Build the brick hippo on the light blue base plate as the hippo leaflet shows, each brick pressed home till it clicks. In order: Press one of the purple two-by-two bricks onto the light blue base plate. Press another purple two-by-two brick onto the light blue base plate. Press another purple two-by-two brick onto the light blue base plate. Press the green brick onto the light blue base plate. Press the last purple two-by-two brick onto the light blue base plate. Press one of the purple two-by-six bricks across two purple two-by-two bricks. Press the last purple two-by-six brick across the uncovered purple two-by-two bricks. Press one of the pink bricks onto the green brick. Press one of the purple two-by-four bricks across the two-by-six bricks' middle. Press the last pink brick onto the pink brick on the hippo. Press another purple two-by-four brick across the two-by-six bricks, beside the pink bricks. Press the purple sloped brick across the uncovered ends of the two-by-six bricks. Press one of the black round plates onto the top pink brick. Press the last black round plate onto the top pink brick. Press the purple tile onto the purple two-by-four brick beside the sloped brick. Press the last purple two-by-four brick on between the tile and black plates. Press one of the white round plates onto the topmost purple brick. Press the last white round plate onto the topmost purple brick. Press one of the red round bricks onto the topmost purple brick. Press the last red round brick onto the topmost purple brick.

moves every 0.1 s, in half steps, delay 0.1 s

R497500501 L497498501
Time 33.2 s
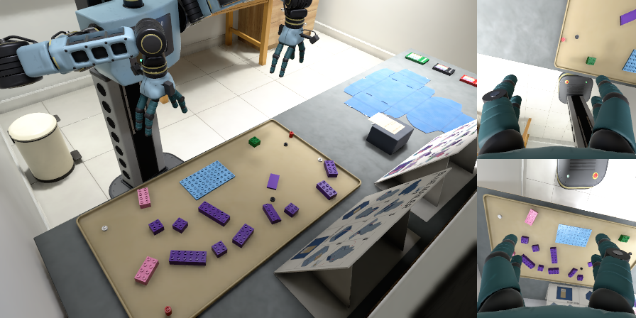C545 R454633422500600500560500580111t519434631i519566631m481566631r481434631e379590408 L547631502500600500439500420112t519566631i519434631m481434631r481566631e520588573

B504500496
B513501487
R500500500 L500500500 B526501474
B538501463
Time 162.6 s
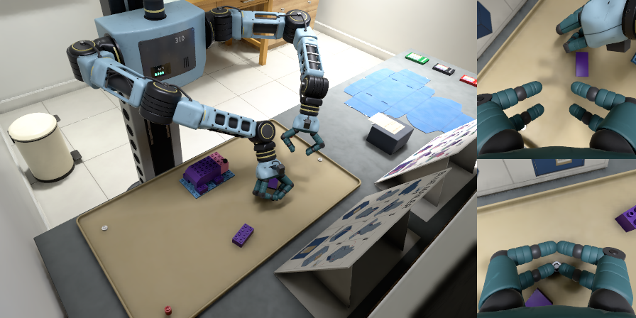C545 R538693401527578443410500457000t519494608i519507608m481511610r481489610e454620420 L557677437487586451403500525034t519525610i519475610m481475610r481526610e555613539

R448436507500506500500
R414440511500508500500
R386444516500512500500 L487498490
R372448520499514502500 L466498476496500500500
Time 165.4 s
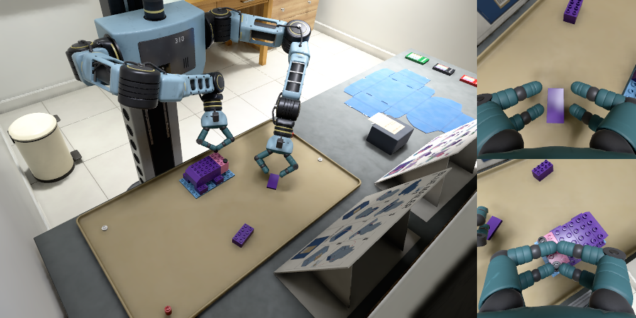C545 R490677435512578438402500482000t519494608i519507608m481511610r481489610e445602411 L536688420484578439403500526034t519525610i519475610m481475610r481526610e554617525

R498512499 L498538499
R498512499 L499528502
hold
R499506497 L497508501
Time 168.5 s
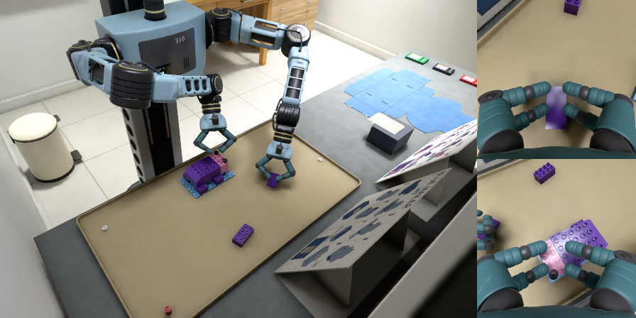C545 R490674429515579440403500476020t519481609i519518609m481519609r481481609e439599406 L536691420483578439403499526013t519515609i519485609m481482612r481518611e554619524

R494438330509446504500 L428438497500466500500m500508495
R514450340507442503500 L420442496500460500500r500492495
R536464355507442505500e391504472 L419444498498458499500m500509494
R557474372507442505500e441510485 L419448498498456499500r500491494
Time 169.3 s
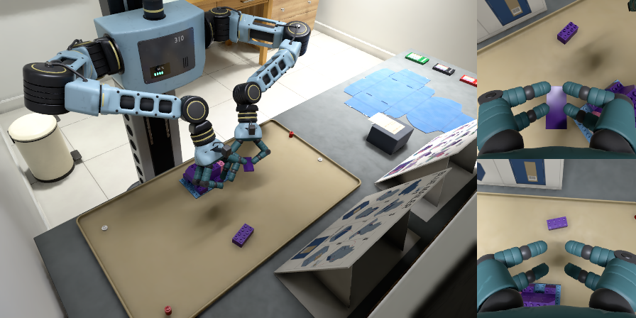C545 R499661385538586465432500426020t519481609i519518609m481519609r481481609e405594393 L514674419509578437401500486013t519515609i519485609m481482611r481518611e552615515

R534498479 L416484499498456499500m500511491r500488492
L416498501498458499500m500512491r500488491
L416508499498458499500r500487491
R501500503501498498500 L416516499498458499500m500512491r500487490
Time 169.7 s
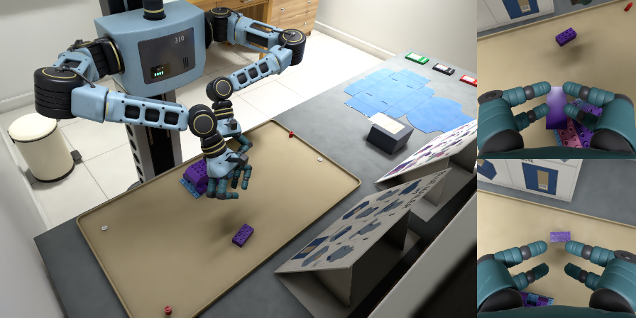C545 R506661379541587471443500418020t519481609i519518609m481519609r481481609e409596393 L501671419523577441407500463013t519515609i519485609m481482611r481518611e546616501

L416520499498456499500m500513490r500486490
L422522502498460499500r500486489
R501498503500500500500 L435518502498466499500m500514489
R500498504 L454514503500478500500r500485488
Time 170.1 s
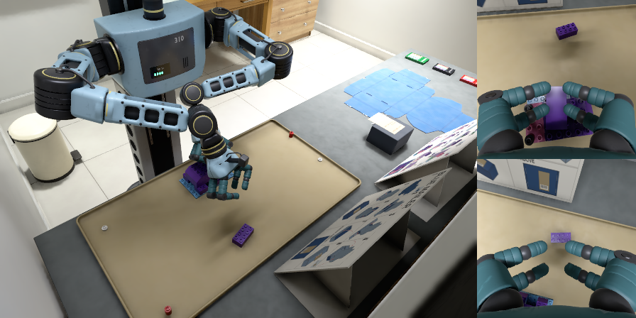C545 R506661379542586472444500417020t519481609i519518609m481519609r481481609e409597393 L489674419537576447418500442013t519515609i519485609m481482610r481518611e534621486

L473508502500488500500m500515489
Lm500515488r500484487
hold
Lm500516488
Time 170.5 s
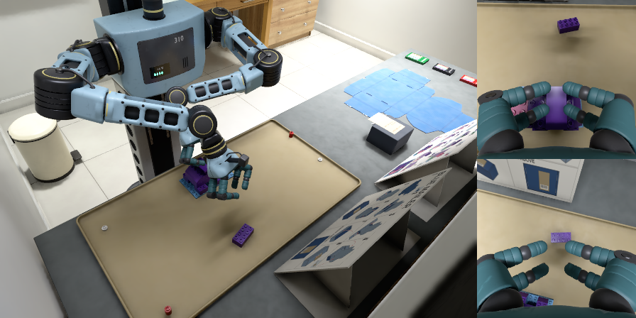C545 R507661379542587472444500417020t519481609i519518609m481519609r481481609e409596393 L483676419542576451424500435013t519515609i519485609m481482610r481518611e527624480

Lm500516487r500483486
Lm500517487
Lr500482485
Lm500518486
Lr500482484
Lm500519485r500481484
Lr500481483
Lm500519484
Lm500520484r500480482
hold
Lm500521483
L500498504r500479481
L502500505m500521482
R500500504 Lm500522482r500479480
Lm500522481
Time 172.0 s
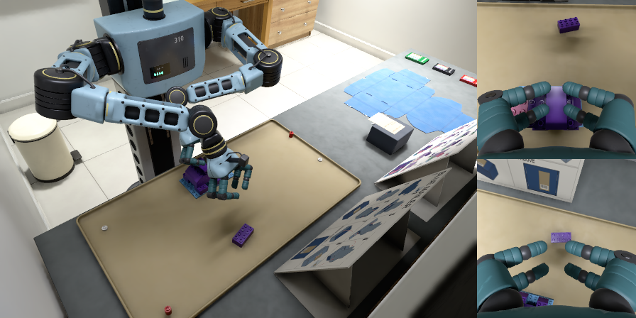C545 R507661379542587472444500417020t519481609i519518609m481519609r481481609e409596393 L483676419542576451424500435013t519515609i519485609m481482610r481518611e527624480

Lr500478479
L501498503
Lm500523480r500478478
Lr500477478
Rt500495507i500506507m500505507r500495507 Lm500524479
Rt500481518i500520518m500520518r500480518
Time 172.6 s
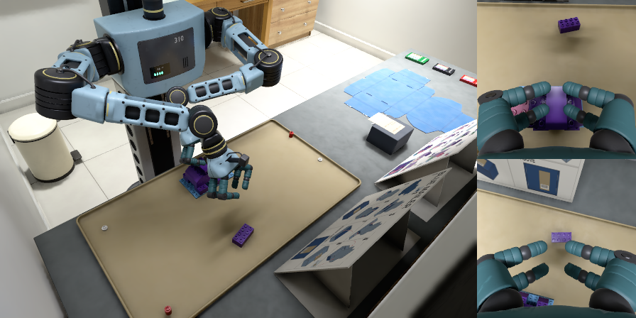C545 R507661379542587472444500417021t519481609i519518609m481519609r481481609e409596393 L483676420542576451424500435013t519515609i519485609m481482610r481518611e528624481

Rt500465522i500537522m500537522r500463522 Lm500524478r500477477
Rt500460515i500538517m500538517r500462517 Lm500525478r500476477
Rt500472506i500532507m500532507r500468507 Lm500525477
Rt500487500m500518500r500482500
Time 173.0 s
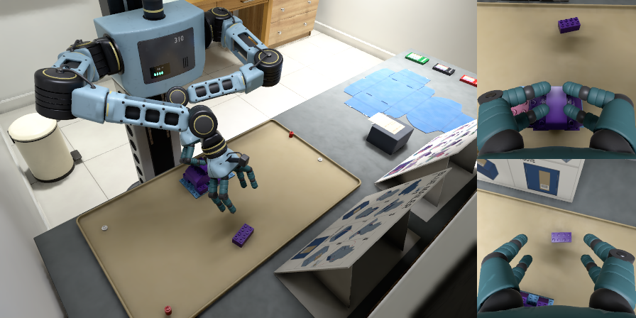C545 R507661379542587472444500417093t519444632i519553632m481553632r481447632e409597393 L483676420542576451424500435013t519515609i519485609m481482610r481518611e528624481

Rt500494499 Lm500525476r500475476
hold
R502500501t500504500i500495500m500495500r500505500 L499500502
R507516494497500497500t500512500i500488500m500488500r500512500 L499506502
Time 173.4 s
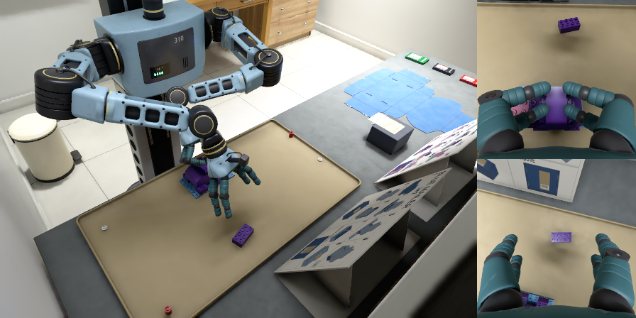C545 R507661379542587472444500417111t519434631i519566631m481566631r481434631e409596393 L483676420542576451424500435013t519515609i519485609m481482610r481518611e528624481

R515538484494500493500m500488500 L499510504
R527568470490500487500t500510499i500490499m500489499r500511499 L499512504
R536590458488500482500t500509499i500490499m500490499r500510499 L499510502
R536590458488500480500t500507501i500490501m500490501r500510501 L499510502501500498500
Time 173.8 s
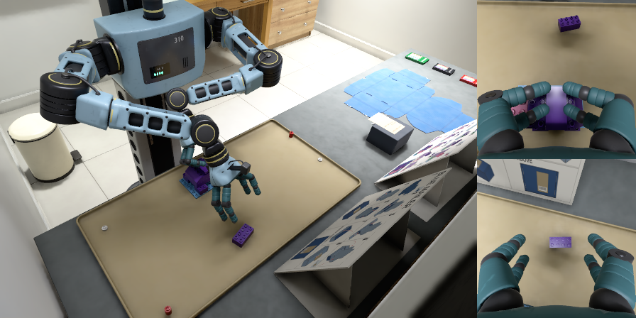C545 R509668376545584469444500417089t519448631i519553631m481552631r481447631e411599392 L483677420542576451424500435013t519515609i519485609m481482610r481518611e527624481

R528578466490500483500t500504500i500497500m500496500r500504500 L499510502
R517548479t500508500i500489500m500489500r500511500 L499514502
R508524490t500516499i500478498m500477498r500523498 L499520502
R503508497497500497500t500499500i500501500m500502500r500498500 L502524501
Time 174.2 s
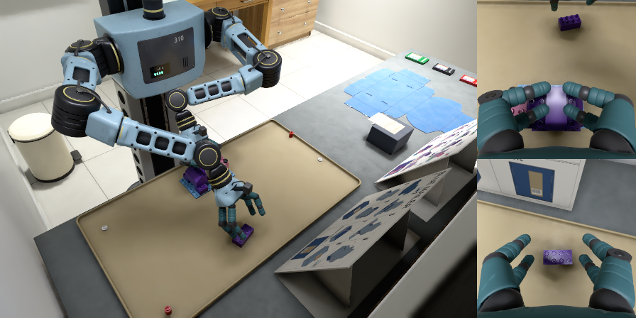C545 R514679370551579465444500417071t519456631i519544631m481543631r481457631e414607392 L483678420543576451424500434013t519515609i519485609m481482610r481518610e527624480

L502528501
L503524499
hold
L502522501
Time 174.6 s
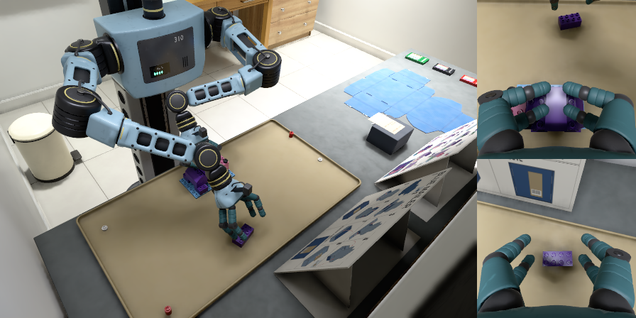C545 R514680370552578465444500417075t519454631i519545632m481545632r481455632e415608392 L483679420542576451424500434013t519515609i519485609m481482610r481517610e527625480

hold
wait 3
R501500498
R501500496
hold
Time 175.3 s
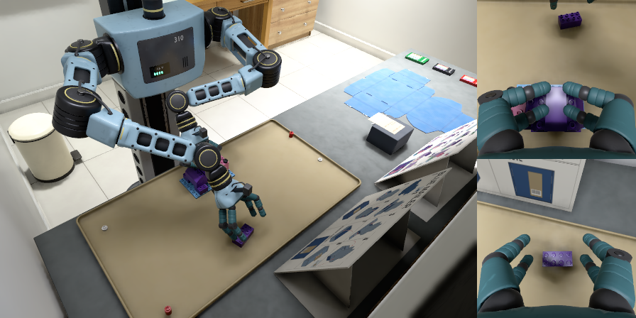C545 R514680370552578465444500417077t519454631i519547632m481547631r481453631e415608392 L483679420542577452424500434013t519515609i519485609m481482609r481518609e527625480

hold
hold
R501516498 L501508503t500507500i500493500m500520480r500480480
R501532498e512512503 L499498502t500511501i500489501m500517484r500484484
R501546498 L499496502m500516484r500485484
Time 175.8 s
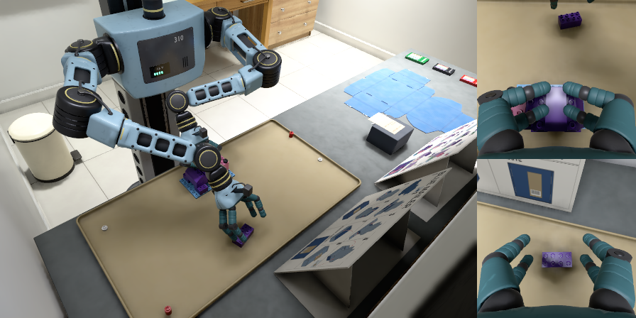C545 R514680370552578465444500417077t519454631i519547632m481547631r481453631e415609392 L483679420542577452424500434015t519516609i519484609m481482609r481518609e527625480

R500544500 L499494504i500493501m500514486r500486486
R499536504 Lm500513487r500487487
R499526504 Lm500512488r500488488
L499498504498500499500m500511489r500490490
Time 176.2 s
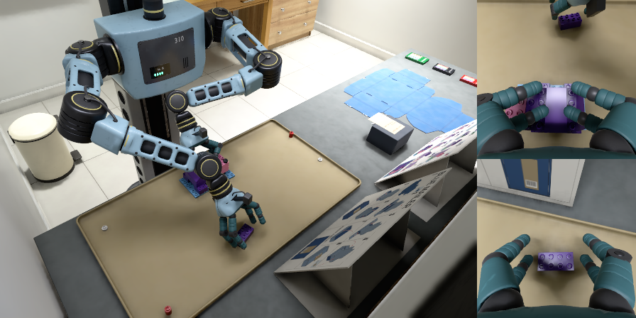C545 R515687369552578465444500417077t519454631i519547632m481547631r481453631e417612392 L483679419543576452424500434035t519526610i519475610m481482608r481518607e527625480

R499508502 Lm500511491r500491492
Lm500510492r500492494
Lm500508494r500493496
Lm500507495r500495497
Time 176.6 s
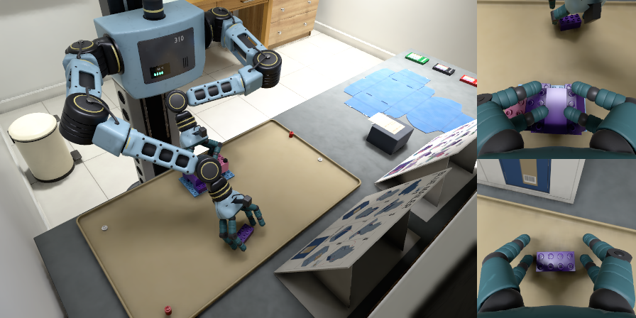C545 R515689369552578465444500417077t519454631i519547632m481547631r481453631e417613393 L483678420543576451424500434036t519526610i519474610m481481607r481518605e527625480

Lm500506496r500496498
Lm500505497r500497499
Lm500503498r500499500
R499498504 Lm500502499r500500501
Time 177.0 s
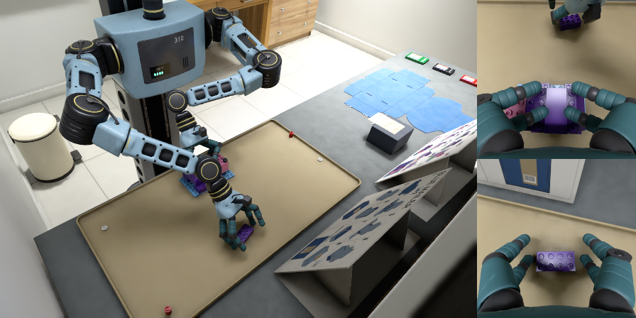C545 R515690369552578465444500417077t519454631i519547632m481547631r481453631e417613393 L483678420543576451424500435036t519526610i519474610m481482607r481518606e527625480

R498498506 Lm500500499r500501502
Lm500499501r500502502
Lm500493504r500506503
Lm500492504r500506502
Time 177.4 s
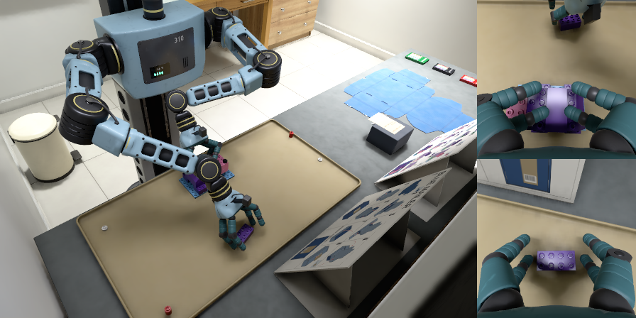C545 R514689369552578465444500417077t519454631i519547632m481547631r481453631e417613393 L483678420543576451424500434036t519526610i519474610m481482606r481519608e527625480

Lr500506502
Lm500496502
R499500502t500511500i500490500m500489500r500511500 L514486508500494500500t500496499i500503499m500505500r500494500e506478500
R499502502 L537466515500484500500m500504499r500497499e519456507
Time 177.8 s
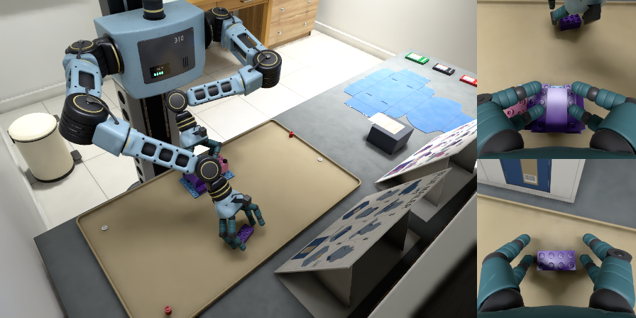C545 R514689369552578465444500417077t519454631i519547632m481547631r481453631e417613393 L483678420543576451424500434036t519526610i519474610m481475610r481525610e527625480

Rt500511500i500490500m500489500r500511500 L573456527500468500500i500503499m500503499e536456523
Rt500506500i500489500m500489500r500511500 L611462539500452500500t500495499i500503499m500504499r500497499e551458539
Rt500505500i500496500m500501500r500499500 L638478552502438501500t500498499i500503498r500497498e557462551
Rt500505500i500495500 L656490557502432501500t500495497i500509495m500509495r500490495e557470557
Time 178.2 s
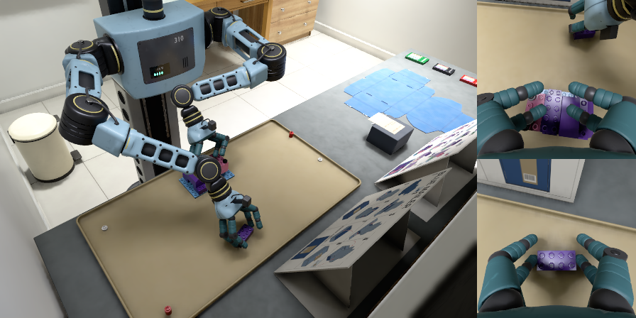C545 R514690369552578465444500417055t519465631i519536632m481538632r481462632e417613393 L492673423549576457434500425028t519522609i519477610m481479609r481522609e531619483

Rt500502499i500497499m500496499r500504499 L662496559502428501500t500498500i500503499m500503499r500497499e558466561
Rt500510498i500483496m500482497r500518497 L661498561500428500500t500495498i500508497m500507496r500493497e552468565
R499482504t500518494i500470490m500467491r500533491 L661498561500428500500t500501502i500499503m500497503r500503503e547474566
R498452506500498500500t500525491i500462484m500457485r500543485 L661498561500428500500i500499502m500497502
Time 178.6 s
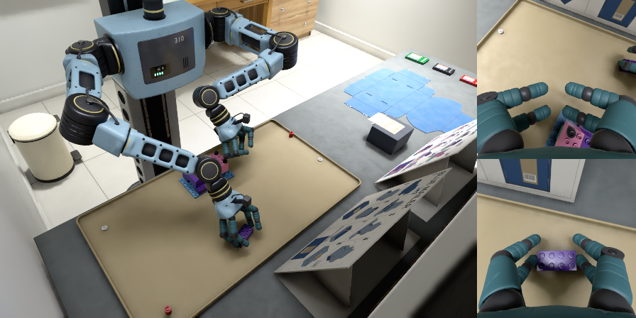C545 R514690369552578465444500417043t519470631i519530631m481538631r481462631e417613393 L517672431560577478466500406019t519517608i519483607m481485607r481516607e541613492

R490424524500486500500t500515495i500477490m500462489r500537489 L661504561500426500500
R476414555500466500500t500485504i500521506m500492500r500508500 L661512561500426500500r500502501
R461416588500446500500t500481506i500528510m500490500r500510500 L660526563500428500500
R448422615500428500500t500483505m500489500r500511500e413448492 L660538563500428500500
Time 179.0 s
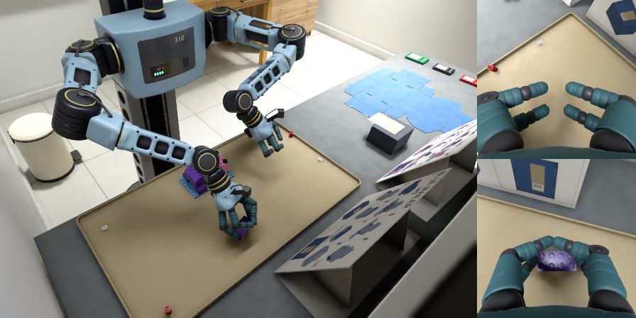C545 R513681372554578468449500414000t519487626i519504623m481537631r481463631e413608392 L543673441563577503505500400021t519519609i519482609m481482609r481518609e547612503

R440432631500416500500m500486500r500514500e413458496 L660546563500428500500
R436442640500410500500m500485499r500515499e421472499 L660550563500428500500
R435458644502408501500m500483498r500517498e427490499 L647548558501436498500
R434474646502408501500m500482497r500518497e442508499 L623542548501446498500
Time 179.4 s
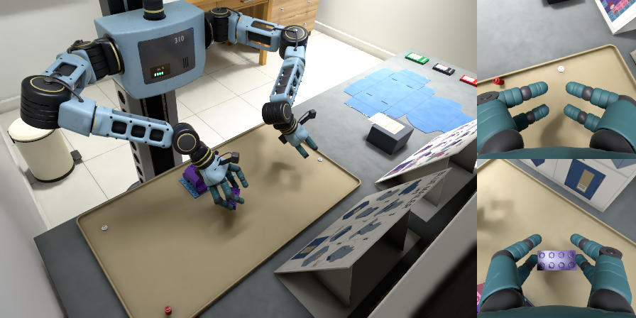C545 R505670391562578491487499401041t519471631i519529631m481537632r481463632e399601391 L568679450556578527543500410021t519519609i519482609m481482609r481518609e550616509

R434492646503408499500m500480497r500520497e456522498 L587530536501462498500
R434510646503408499500m500479497r500521497 L548516521499478497500
R438520635503414499500m500478496r500522496
R446522614503428499500m500476495r500524495
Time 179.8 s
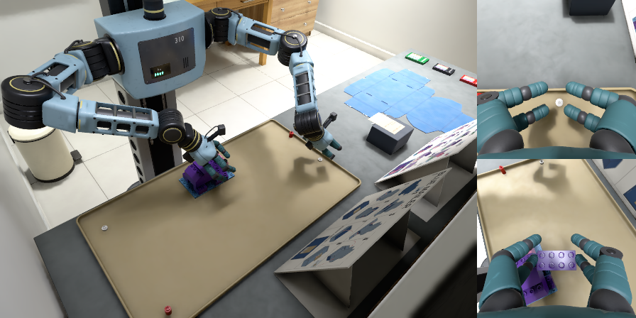C545 R495667415559578522536499407042t519470631i519529631m481537632r481463632e391602391 L584685457548578541564501423021t519519609i519482609m481482609r481518609e549619508

R461516582502448501500m500475495r500525495 L501500503
R477510549502468501500m500474494r500526494
Rm500473494r500527494
Rm500471493r500529493
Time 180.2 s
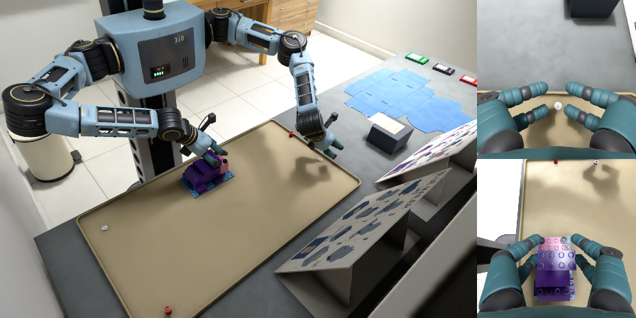C545 R488670430548578540564500423042t519470631i519529631m481537632r481463632e390607390 L585685457548578541565500424021t519519609i519482609m481482609r481518609e549620508

Rm500470492r500530492
Rm500469492r500531492
Rm500468491r500532491
Rm500467490r500533490
Rm500466490r500534490
Rm500465489r500536489
Rm500463488r500537488
Rm500462488r500538488
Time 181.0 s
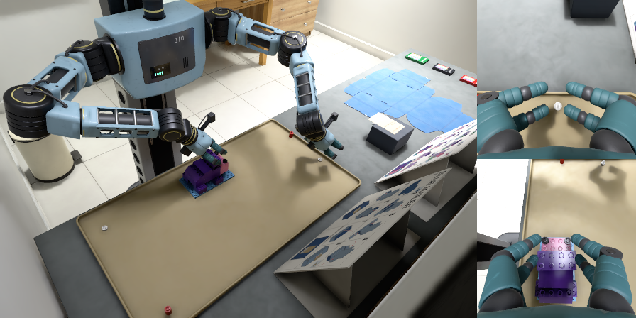C545 R488671431547578542566500425042t519470631i519529631m481536632r481463632e391607390 L585685457548578541565500424021t519519609i519482609m481482609r481518609e549620508

Rm500461487r500539487
Rm500460486r500540486
Rr500541486
Rm500459485r500541485
Rm500458485r500542485
Rm500457485r500543485 L498498499
Rm500457484r500544484
Rm500456484
Rm500455484r500545484
Rm500455483r500545483
hold
L499502502
R499502504500502500500 L500516500
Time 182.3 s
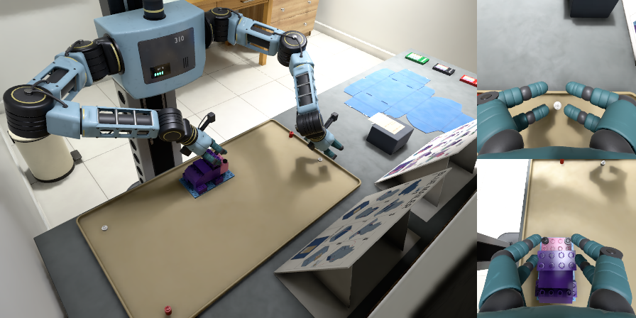C545 R488671431547578542566500425042t519470631i519529631m481536632r481464632e391607390 L585685457548578541565500424021t519519609i519482609m481482609r481518609e549620507

R499506504500504500500 L501532498
R499508504 L503542499
R499508502498504499500 L501546498
R497506501 L500538500
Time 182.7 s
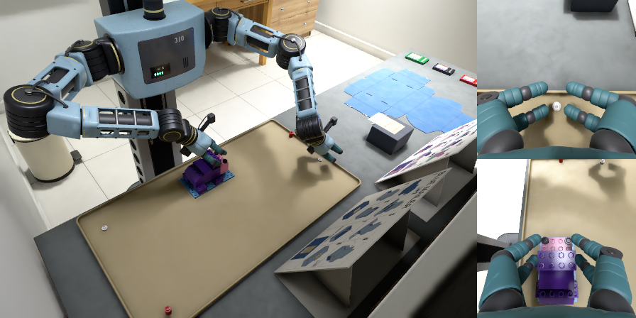C545 R488672431548578541565500424042t519470631i519529631m481536632r481464632e391607390 L586690456548577541565500424021t519519609i519482609m481482609r481518609e548622506

R496504500 L497528501
R496502500500500500500
R497502501 L497506501
hold
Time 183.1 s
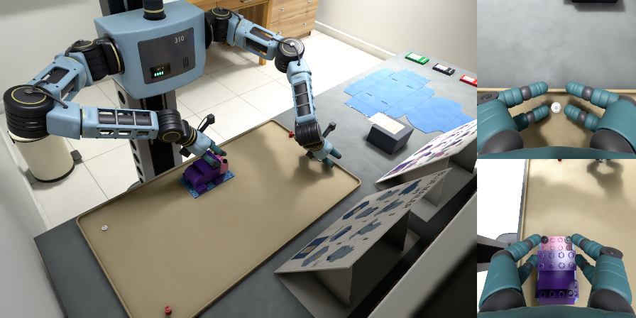C545 R488673431548578540564500423042t519470631i519529631m481536632r481464632e390607390 L586694456548577541565500424021t519519609i519482609m481482609r481518609e547624505

R499504502
R499506502
R499508502
R499512502
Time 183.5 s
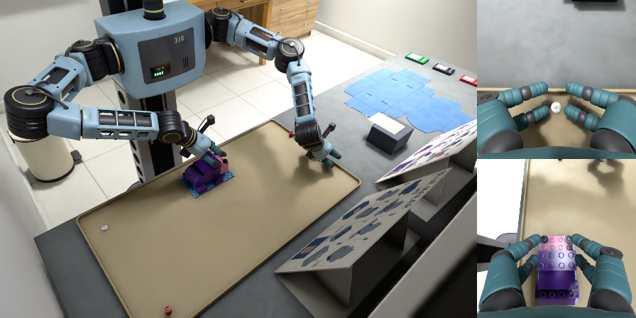C545 R488673431548578540564500423042t519470631i519529631m481536632r481463632e390608390 L586695456548577541565500424021t519519609i519482609m481482609r481518609e547624505

R499516502
R499522502
R497526501
hold
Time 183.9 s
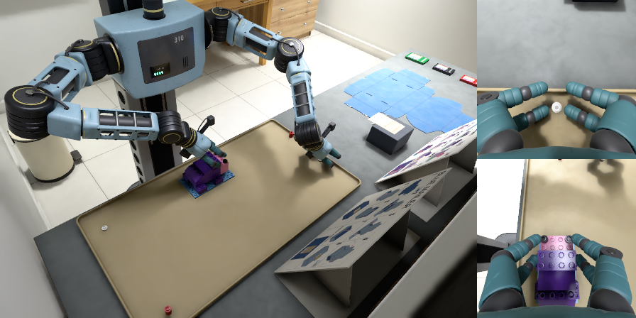C545 R488674431548578540564499423042t519470631i519529631m481536632r481464632e391608390 L586694456548578541565500424021t519519609i519482609m481482609r481518609e547624505

hold
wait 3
L501500498
hold
hold
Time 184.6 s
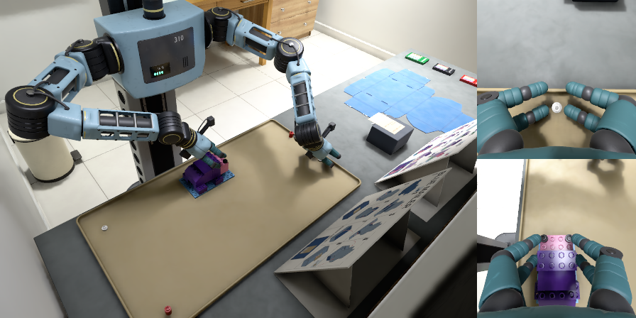C545 R488674431548578540564499423042t519470631i519529631m481536632r481464632e391608390 L586695456548578541565500424021t519519609i519482609m481482609r481518609e547625504

hold
R499508502t500492500i500509500m500462487r500538487 L500500500t500495500i500505500m500505500r500495500
R499498502t500480500i500521500m500472494r500528494e500494500 L500502500
R499498502t500471500i500530500m500484501r500516501e500494500 Lt500495500r500495500
Rm500488503r500512503 Lt500495500i500505500m500505500r500495500
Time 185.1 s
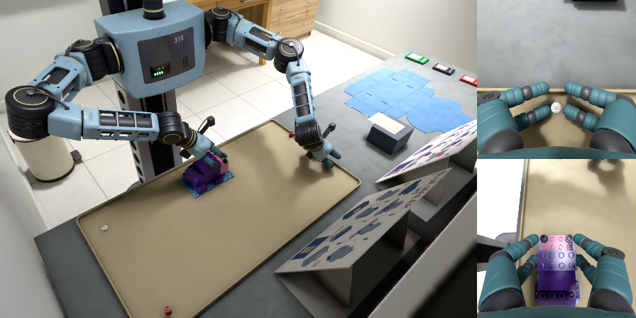C545 R488674431548578540564500423056t519463631i519536631m481537632r481463631e391608390 L586695456548578541565500424015t519516609i519485609m481485609r481515609e547625504

Ri500515499m500493503r500508503 Lt500495500i500505500m500505500r500495500
Rm500497503r500504503 Lt500495500r500495500
Rm500501502r500499502 L499500502t500495500i500505500m500505500r500495500
Rm500505501r500495501 Lt500495500i500505500m500499500r500500499
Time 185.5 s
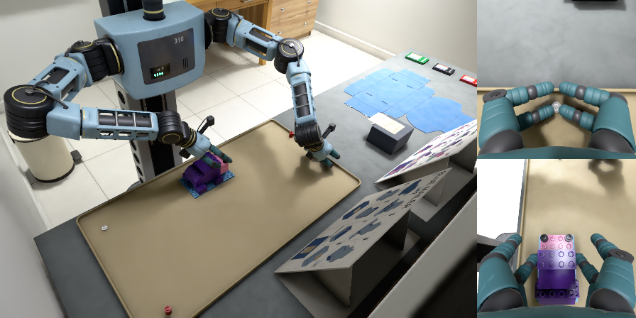C545 R487674431548578540564500423102t519441631i519559631m481538635r481462635e391607390 L586695456548577541565500424004t519510609i519490609m481489609r481511609e547625504

Rm500509499r500491499 Lt500496499i500505500m500500499r500500499
Rm500513497r500486497 Lt500499499i500501499m500503498r500497498
R499498502m500516496r500483496 Lt500499498i500502498m500505498r500495498
Rm500514496r500486496 Li500501498m500504498r500496498
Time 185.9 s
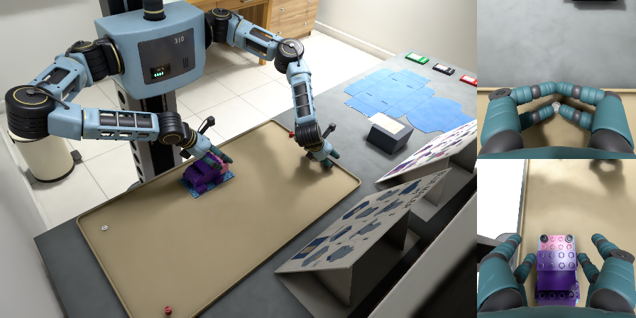C545 R488674431548578540564500423103t519440631i519560631m481546635r481454635e391608390 L586695456548578541565500424000t519506609i519493609m481489609r481511609e547625504

Rm500510497r500490497 Lt500499499r500496498
Rt500498500i500502500m500507498r500493498
Rt500496500i500504500m500507499r500494499
Rt500494500i500506500m500507500r500494500 Li500501499
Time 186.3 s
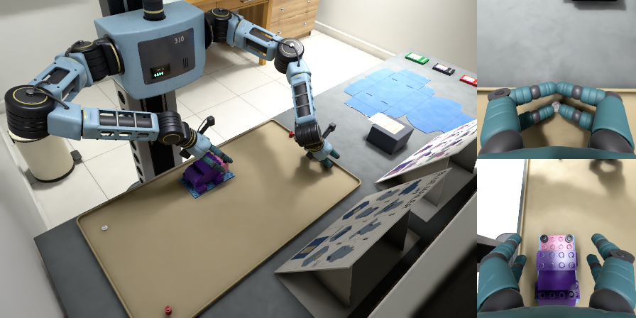C545 R488674431548578540564500423103t519440631i519560631m481559631r481441631e391608390 L586695456548578541565500424000t519506608i519493608m481489609r481511610e547625504

Rr500495500
hold
hold
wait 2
R495472490500514500500t500512500i500488500m500488500r500512500
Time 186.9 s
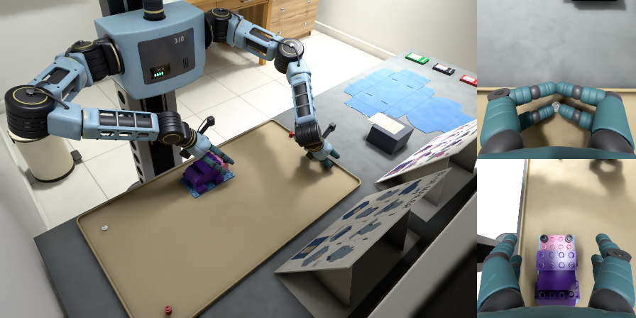C545 R488674431548578540564500423111t519434631i519566631m481566631r481434631e391608390 L586695456548578541565500424000t519506608i519493608m481489609r481511610e547625504

R494448476500530500500
R490438455500552500500t500512500i500488500r500511500
R486448438500568500500t500511499i500489499m500490499r500510499
R483468429500580500500t500512497i500489499m500490499r500511499
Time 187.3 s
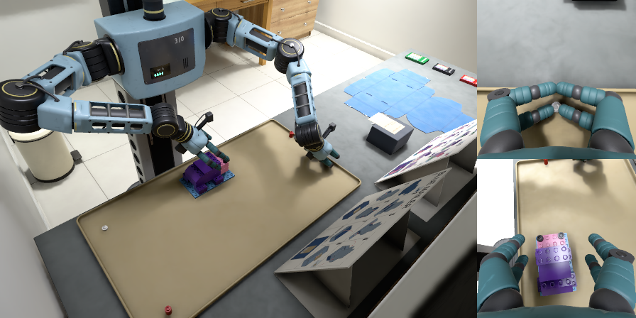C545 R487668428553578534554500416093t519446631i519555631m481555632r481445631e387604391 L586695456548578541565500424000t519506608i519493608m481489609r481510609e547625504

R480482425500586500500t500512492i500488494m500489497r500511496
R478492425500588500500t500516485i500487488m500489490r500512489
R475496426500590500500t500515484i500483483m500485485r500518483
R473498427500590500500t500512487i500486485m500484484r500515484e490504503
